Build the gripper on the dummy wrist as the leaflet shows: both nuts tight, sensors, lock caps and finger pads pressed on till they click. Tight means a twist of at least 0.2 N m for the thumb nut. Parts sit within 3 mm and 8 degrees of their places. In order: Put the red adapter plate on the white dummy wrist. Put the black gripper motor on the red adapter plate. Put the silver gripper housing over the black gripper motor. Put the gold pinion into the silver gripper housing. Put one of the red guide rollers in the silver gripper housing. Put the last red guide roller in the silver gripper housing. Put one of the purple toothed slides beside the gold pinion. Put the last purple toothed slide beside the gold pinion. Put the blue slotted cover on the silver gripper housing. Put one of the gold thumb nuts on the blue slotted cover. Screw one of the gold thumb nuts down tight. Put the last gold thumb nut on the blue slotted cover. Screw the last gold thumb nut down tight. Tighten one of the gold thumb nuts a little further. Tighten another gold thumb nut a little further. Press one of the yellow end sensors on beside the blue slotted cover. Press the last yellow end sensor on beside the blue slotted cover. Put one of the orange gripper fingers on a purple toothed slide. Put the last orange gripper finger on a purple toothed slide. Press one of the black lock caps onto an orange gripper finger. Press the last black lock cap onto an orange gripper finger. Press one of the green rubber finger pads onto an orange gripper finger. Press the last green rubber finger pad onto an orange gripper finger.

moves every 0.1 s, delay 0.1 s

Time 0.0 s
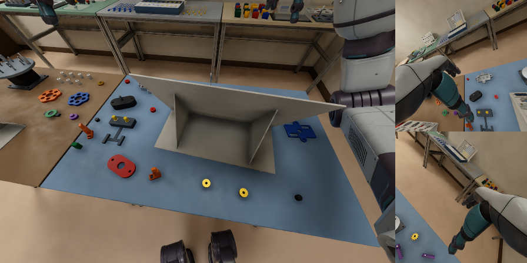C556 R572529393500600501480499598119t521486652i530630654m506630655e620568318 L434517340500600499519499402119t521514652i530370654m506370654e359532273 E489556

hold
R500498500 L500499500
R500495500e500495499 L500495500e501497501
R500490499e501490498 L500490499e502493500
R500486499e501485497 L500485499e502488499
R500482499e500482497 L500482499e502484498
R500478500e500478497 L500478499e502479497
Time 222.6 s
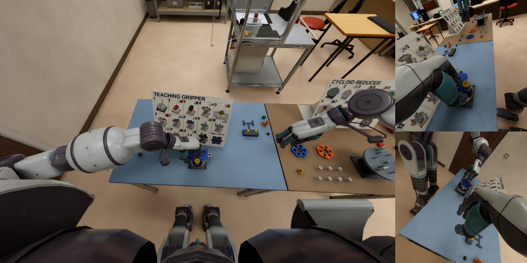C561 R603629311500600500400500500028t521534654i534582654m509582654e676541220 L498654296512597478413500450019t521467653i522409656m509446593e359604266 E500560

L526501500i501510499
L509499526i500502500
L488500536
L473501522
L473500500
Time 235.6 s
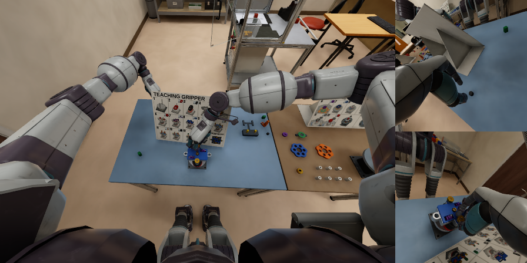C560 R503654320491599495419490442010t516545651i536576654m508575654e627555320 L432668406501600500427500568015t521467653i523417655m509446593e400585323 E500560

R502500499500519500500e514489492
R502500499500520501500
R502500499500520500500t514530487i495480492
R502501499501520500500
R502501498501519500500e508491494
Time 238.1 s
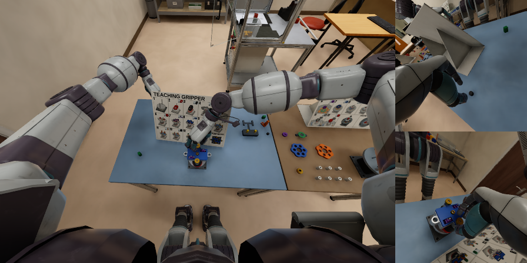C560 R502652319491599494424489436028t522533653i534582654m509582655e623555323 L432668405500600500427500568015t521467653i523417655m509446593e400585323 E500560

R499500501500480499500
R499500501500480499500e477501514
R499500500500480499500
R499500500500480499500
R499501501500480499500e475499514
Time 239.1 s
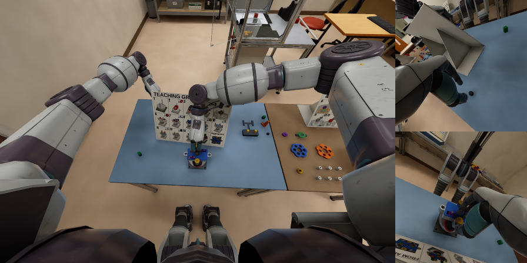C560 R502653319497599490484490402028t522534653i534582654m509582655e602557334 L432668405500600500427501568015t521467653i523417655m509446593e400585323 E500560

hold
hold
hold
hold
Rt500502500m500498500
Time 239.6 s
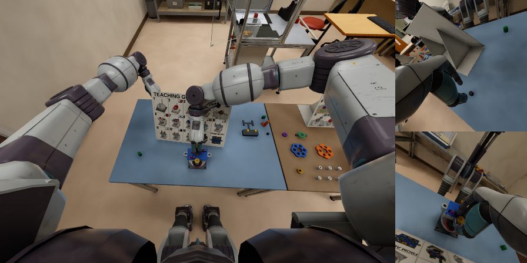C560 R502654319498600490486490402028t522534653i534582654m509582655e601557335 L432668405500600500427500568015t521467653i523417655m509446593e400585323 E500560

Rt500505500i500496500m500495500
Rm500495500
Rt500504500m500495500
Rt500504500i500496500m500495500
Rt500499500m500495500
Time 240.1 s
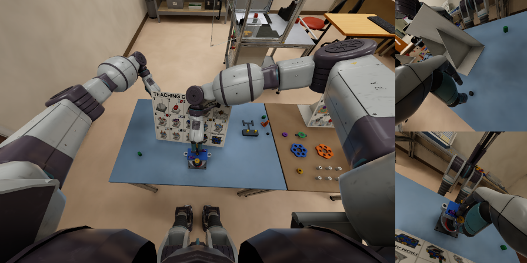C560 R502654319498600490486490402018t522538654i534577654m509576655e601557335 L432668405500600500427501568015t521467653i523417655m509446593e400585323 E500560

Ri500496501m500500499
Rt500508498i499498499m500496498
Rt502522493i498493497m500491495
Rt503532488i497487494m499485493
Rt503524492i498489496m499487495
L500500500
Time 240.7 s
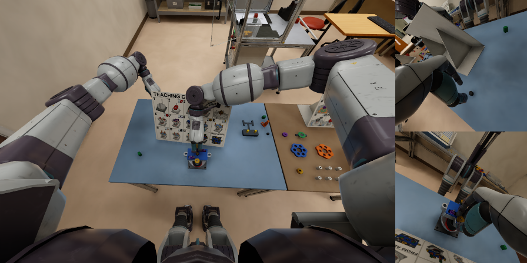C560 R502654319498600491486490402014t521541653i534576654m509574654e601557335 L432668405501600500427501568015t521467653i523417655m509446593e400585323 E500560

hold
Rt503527490i498487496m499486494
R500500500500502500500t504530488i498486495m499485493
R500500502500508500500t504533487i497484495m499483492
R502500504500514500500i497484494m500484492
R503500505500518500500e521500490
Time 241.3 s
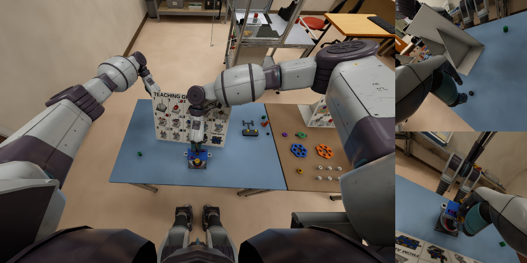C560 R502654320497600491476490403012t521543652i534577654m508574654e605557333 L432668405501600500427501568015t521467653i523417655m509446593e400585323 E500560

R504500506500519500500i497482493e523499489
R504500505500520500500e524498488
R504501504500520501500t506529488m498480490e525499487
R504500504500520501500
R504500503501519501500
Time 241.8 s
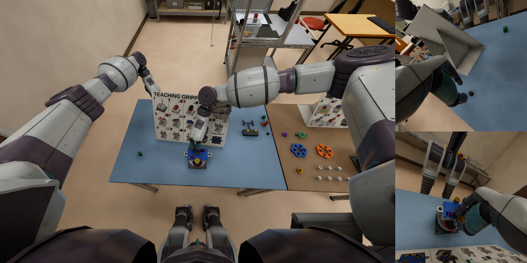C560 R503654320494599491443489419010t517546651i536576654m507577655e616557328 L432668405501600500427500568015t521467653i523417655m509446593e400585323 E500560

R503500503501520500500t510528489m500478490
R503500502500520500500e521495486
R503500502500520500500t512528488i494481493m500477489
R504500502501519500500
R504500502501515501500t514528489
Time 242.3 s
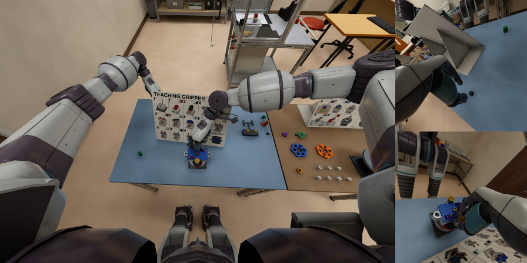C560 R504654320492599494422490439009t514547651i535577654m508577655e625556322 L432668406501600500427501568015t521467653i523417655m509446593e401585324 E500560

R504500502500510501500
R504500502500508500500
R504500502500507500500t515528488i496479492e506493497
R504500502501507500500e506493498
R504500501501508500500e506494497
